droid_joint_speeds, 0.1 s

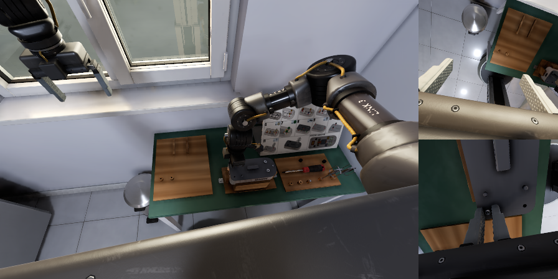R joints 78 22 -115 107 -65 -19 83, 419 -166 130, 0 0 -100, -100 0 0, 14. L joints 127 29 -119 100 -75 29 157, 531 252 481, 0 0 -100, 0 -100 0, 110. Torso joints 898. Base. Camera 119 -13 801, 54 -10 -84, -18 -98 0

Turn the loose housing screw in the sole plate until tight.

[0.18, -0.03, -0.31, 0.07, 0.32, 0.06, -2.17, 0.88, 0.00, 0.00, 0.00, 0.00, 0.00, 0.00, 0.00, 0.00, -0.001, 0.000, 0.000, 0.00]
